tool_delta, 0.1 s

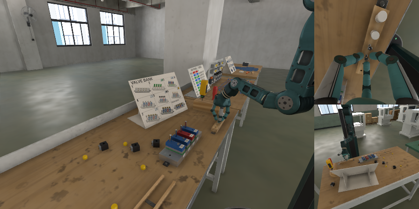R 377 443 852, 0 100 0, 66 0 -75, 18, tips 0 -17 153, 15 9 152, -15 9 152. Base. Camera 493, 0 38 93, 100 -1 0

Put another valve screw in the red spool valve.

R500500500500500500491t500506500i496497500m504498500 B500500500
